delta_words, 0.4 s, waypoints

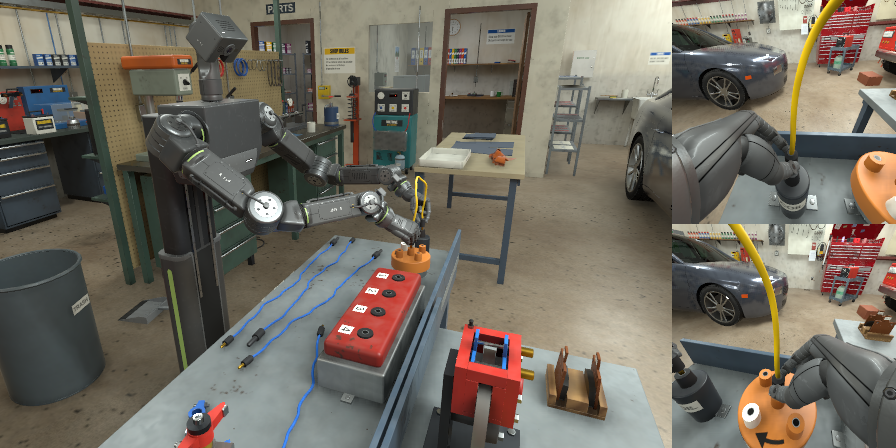R 221 492 1191, 32 79 52, 86 -1 -51, 5, tips 14 27 104, 13 50 105, 5 38 53, -9 36 47, -18 35 43. L 285 489 1347, 3 80 -60, -100 2 -3, 5, tips 14 -26 104, 15 -50 106, 5 -38 53, -8 -36 47, -18 -35 43. Base. Camera 647, -1 35 94, 100 2 0

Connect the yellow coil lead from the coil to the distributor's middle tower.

R left 1 down 8 tipaway 0 close 5t502519493i503483493m500499501r500500500l500500500 L left 1 down 8 tipaway 0 close 5t502481493i502519492m500500500r500500500l500500500 B500500500
